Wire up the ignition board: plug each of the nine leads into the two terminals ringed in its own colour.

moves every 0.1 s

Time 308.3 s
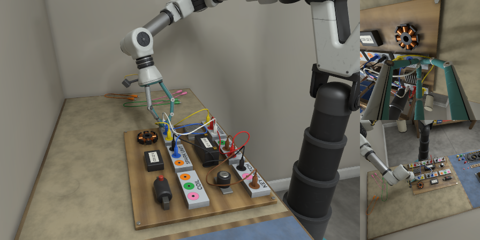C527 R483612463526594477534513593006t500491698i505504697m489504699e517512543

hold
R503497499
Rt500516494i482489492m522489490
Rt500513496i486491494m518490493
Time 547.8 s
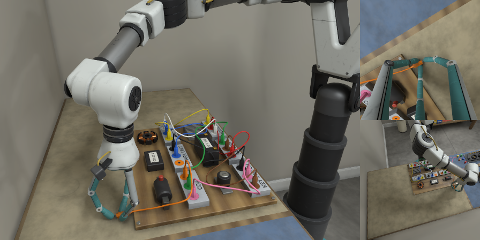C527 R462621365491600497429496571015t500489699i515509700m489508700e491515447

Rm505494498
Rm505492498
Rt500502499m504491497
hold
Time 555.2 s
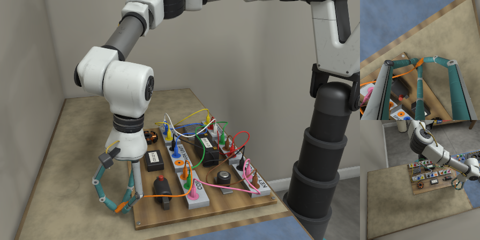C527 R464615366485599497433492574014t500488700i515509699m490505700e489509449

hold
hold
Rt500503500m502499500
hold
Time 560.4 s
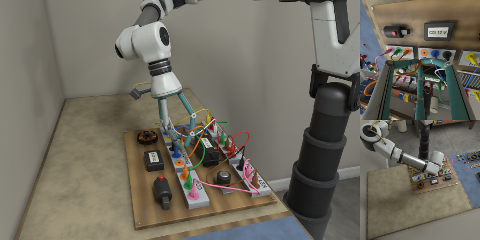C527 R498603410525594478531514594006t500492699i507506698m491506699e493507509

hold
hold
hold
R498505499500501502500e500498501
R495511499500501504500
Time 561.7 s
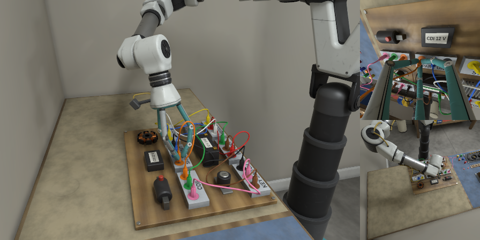C527 R496611410521595478531515594006t500491699i507505698m491505699e492508507

Rt500518493i479488490m524486488
hold
hold
R502504500
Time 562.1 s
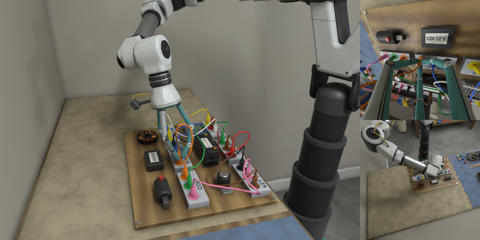C527 R496611409521595477531515594006t500491699i507506698m491505699e492509507

R502507500
R502509500
R501510501i480488491m525487488
hold
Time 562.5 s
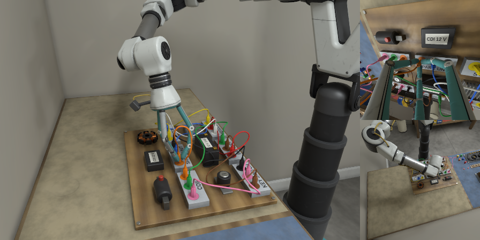C527 R496612409521595477531516594006t500491699i506505697m490504698e492509507

R502509501
Rt500520492i481487491m524488490
hold
hold
R503509502
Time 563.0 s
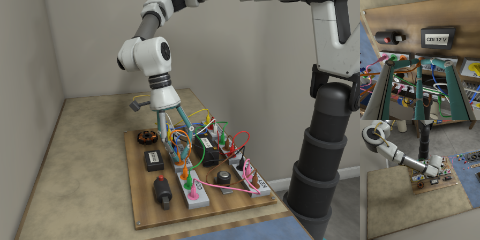C527 R496612409521595477531516594005t500491699i506505697m490504698e492509507

R504510502
hold
R504510502
hold
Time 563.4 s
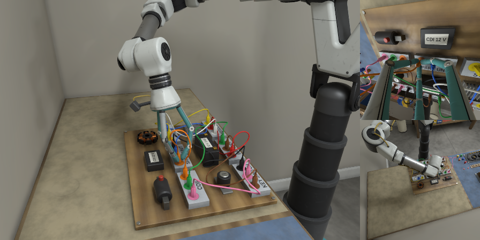C527 R496612409521595477531516594005t500491699i505505696m489503698e492509507

hold
hold
hold
hold
R503502501
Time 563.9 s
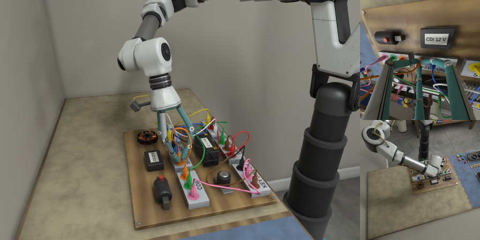C527 R496612410521595477531516594005t500491699i505505696m489503698e492510507

R502497500
R502496500
hold
R502497500
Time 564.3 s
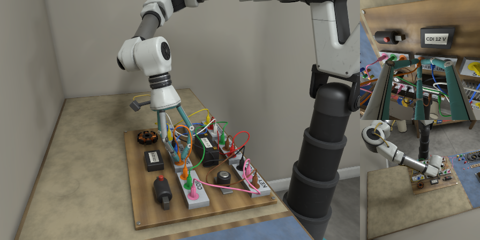C527 R496612410521595478531515594006t500491699i506505697m490504699e492509507

hold
hold
Rt500519493i480486491m524486489
hold
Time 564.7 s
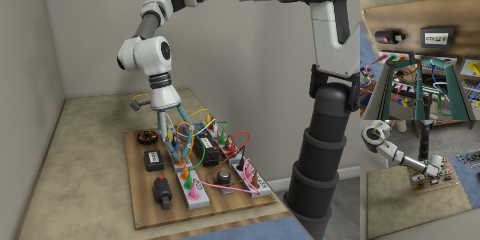C527 R496612410521595478531515594006t500491699i506505697m490505699e492509507

R502497500
R502493499
R502490499
R501486499
R502485500
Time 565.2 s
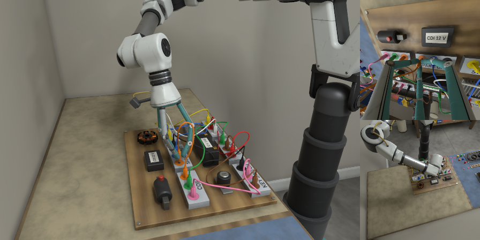C527 R496609410521595478531515594006t500491699i506505698m490504699e492508508

R501484500
R503485500
R507486501
R509489501
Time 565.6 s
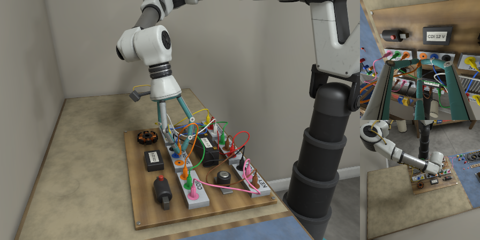C527 R496605410521595478531515594006t500491699i506505698m490504699e493506509

R507492501
hold
hold
hold
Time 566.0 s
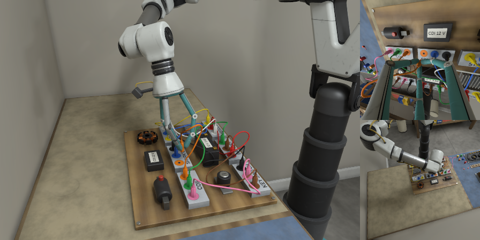C527 R498603410521595478531515594006t500491699i506505698m490504699e493506510

R500506499498500504500t500518493i480486490
R498513499497500507500
R498516499497500507500e502503504
R499515500e501502502
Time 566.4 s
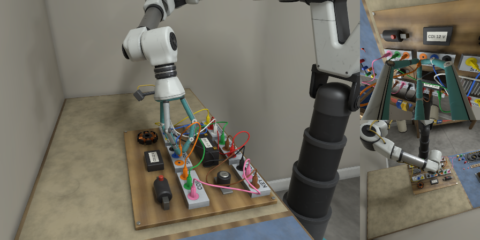C527 R496607410515596475530519593006t500491699i506505697m490504699e493506511

R501512500
R501510500
R502508500500500501500
R501508499
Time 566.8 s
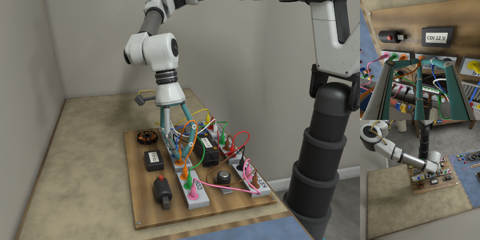C527 R496610410514596475530520593006t500491699i506505697m490504699e493507510

Rt500519492i481487491m524488489
hold
hold
R502502500
R502505500
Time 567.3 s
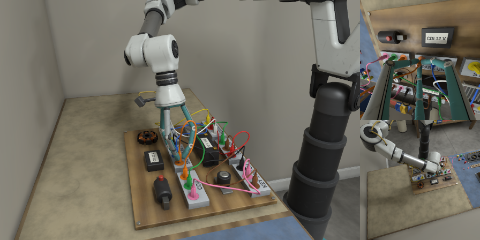C527 R496611410514596475530520593006t500492699i505506697m489504699e493508510

R502508500
R501511500
R502512500
R502511500
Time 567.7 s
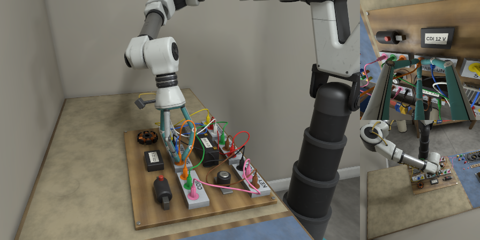C527 R496613410514596474530520593006t500492699i505506697m489504699e493508509

hold
hold
hold
R502501499
R502497499
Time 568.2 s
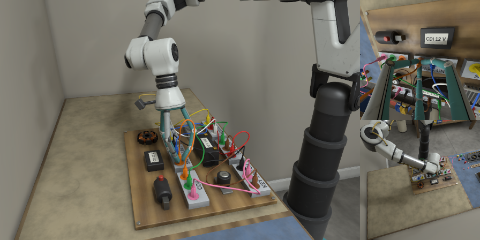C527 R496613410514596474530521593006t500492699i505506697m489504699e493509509

R502496499
hold
hold
hold
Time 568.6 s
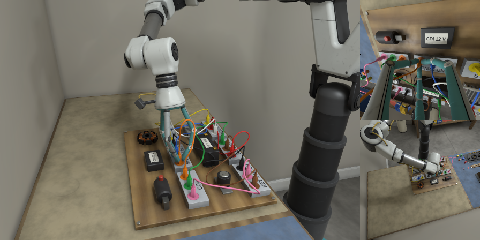C527 R496613410514596475530520593006t500492699i506506698m489505699e493508509

Rt500496499i504503499m495503500
Rm495502499
Ri505502499m495502499
Rt500494499i506503499m494503499
Rt500492501i506502502m495504501
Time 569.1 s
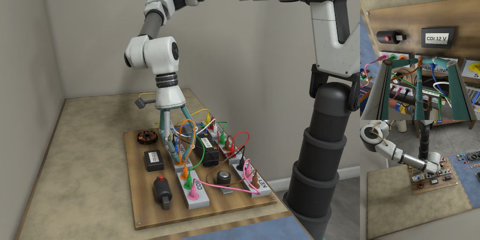C527 R496612409514596475530520593017t500487697i511509696m484507698e493508509

Rt500492502i504501503
Rt500495502i501499502m499502502
Rt500497501i500498501m500501501
hold
hold
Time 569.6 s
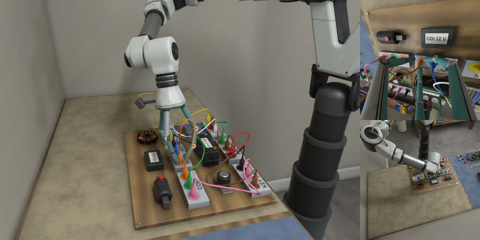C527 R496612410514596475530520593028t500478699i515509699m481511699e493508509

R500489501
R499478502
R498468502
R497464502
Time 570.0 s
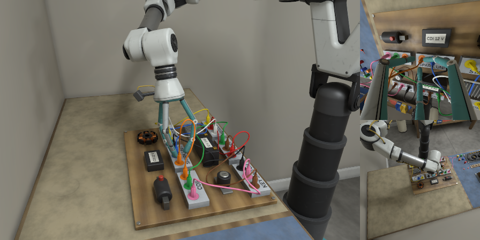C527 R495606410514596475530520593028t500478699i515509699m481511699e494506511

R497462502
R497462502
R497466502e503486508
R499472502
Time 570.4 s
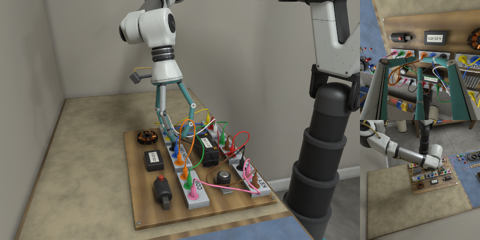C527 R494594411514596475530521593028t500478699i515509699m481511699e495502514

R500482502
hold
R501496500
hold
hold
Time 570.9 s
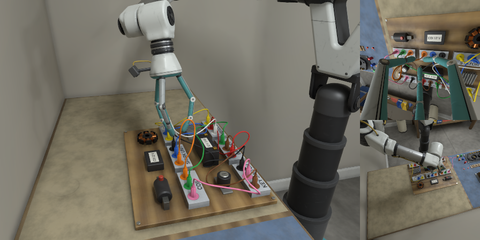C527 R494591411514596475530520593028t500478699i515509699m481511699e495500515

R500489500
R499477501
R497461502
R495449503501500501500
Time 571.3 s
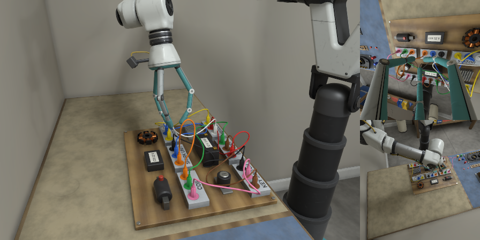C527 R493583412514596475530520593028t500478699i515509699m481511699e496498516

R493439504507500503500
R492437504511500506500e496471488
R494452502511500506500e495473486
hold
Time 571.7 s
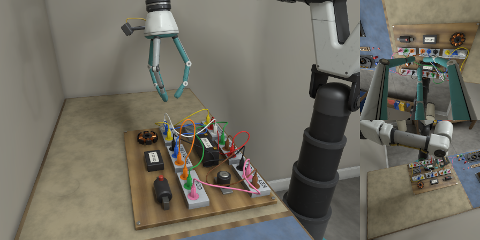C527 R489566414509598484529513595028t500478699i515509699m481511699e495490514

R500490500
hold
hold
hold
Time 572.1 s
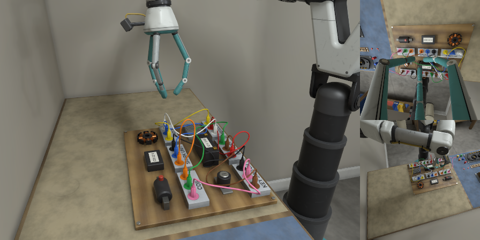C527 R489565414508599486529512595028t500478699i515509699m481511699e494488512

R493482503506499503500t500495500i508505500m496503500
R485467506511499506500t500490500i513507500m491505500
R477461508512499507500t500485500i517509500m487508500
R475466510511500506500t500484500i516509500m485509500
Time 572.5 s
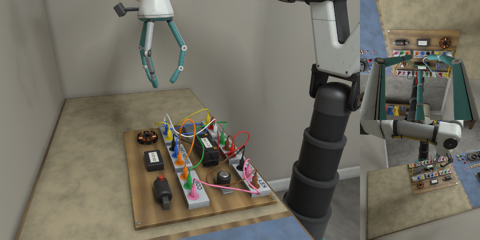C527 R483556417503600495528504596056t500465700i530517699m470517700e493484508

R476475511507500504500t500483500i516509500m485509500
R479482510t500483500i515509500m484509500
R487489507t500483500i515509500m485509500
R494494503t500483500i515509500m484509500
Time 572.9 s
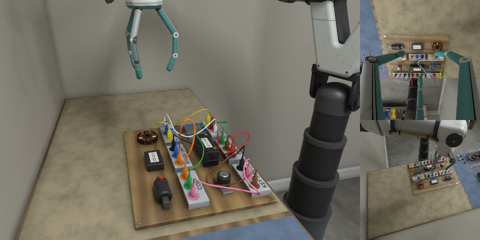C527 R476551420500600500528500596100t500443700i549528699m451528700e493481507

Rt500485500i514508500m487508500
Rm491505500
hold
hold
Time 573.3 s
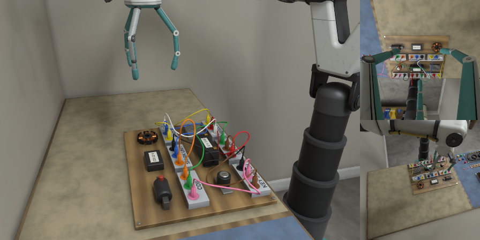C527 R476550420500600500528500596125t500431700i560534699m440535700e493481507

hold
hold
hold
hold
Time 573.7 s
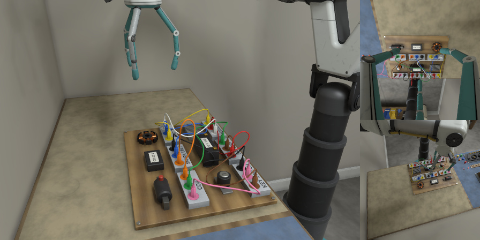C527 R476550420500600500528500596125t500431700i560534699m440535700e493481507

hold
hold
hold
hold
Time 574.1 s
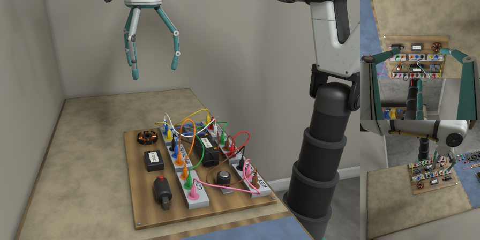C527 R476550420500600500528500596125t500431700i560534699m440535700e493481507

done
